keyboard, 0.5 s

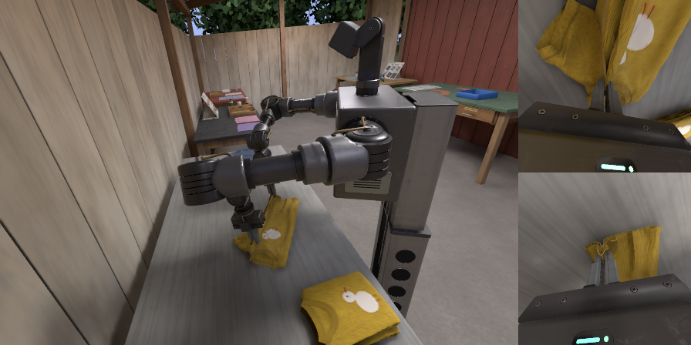R 12 637 1007, 18 98 -4, 95 -18 -25, 4. L -70 628 689, 17 98 -5, 95 -18 -25, 5. Base. Camera 680, -4 45 89, 100 9 0

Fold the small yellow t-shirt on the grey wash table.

R> d15 r18 s3 k2 l10 x4 L> d22 r41 s7 k3 l10 x5
